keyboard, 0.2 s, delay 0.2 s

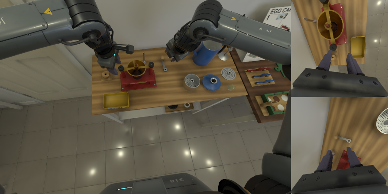R 133 505 402, -9 91 41, 57 39 -73, 47. L -137 463 299, 3 99 11, -20 11 -97, 47. Base. Camera 1489, 0 95 31, 100 0 0

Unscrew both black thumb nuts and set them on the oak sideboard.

R> a24 r7 s11 k7 e16 j3 L> d1 w2
